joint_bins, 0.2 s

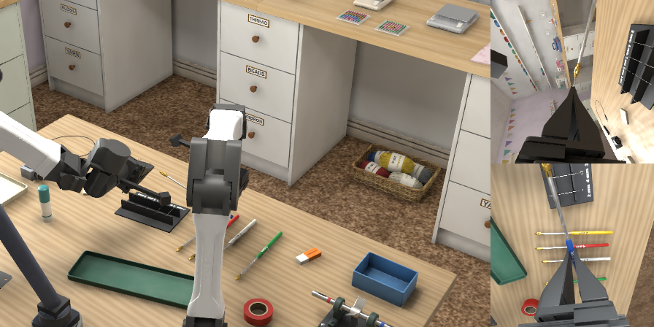R joints 23 24 78 71 85 109, 428 -82 915, 7 13 -99, 99 7 8, 8. L joints 53 -2 133 -13 149 93, 408 48 960, 96 16 -24, -28 33 -90, 0. Camera -815 -812 1978, 74 37 -56, 47 -88 3

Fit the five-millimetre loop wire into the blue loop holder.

128 128 128 129 128 129 0 128 128 128 128 128 127 0
